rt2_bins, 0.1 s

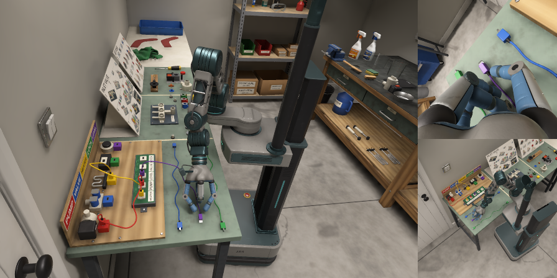R 267 447 31, -8 68 -73, 8 -73 -68, 0, tips 0 21 128, 20 0 157, 0 -19 96, -20 0 157. Base. Camera 292 1101 834, -4 -80 -59, -100 -1 8

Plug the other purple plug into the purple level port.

0 128 129 125 128 128 128 255 128 128 128 128 128 128 128 128 128 128 128 128 128 128 128
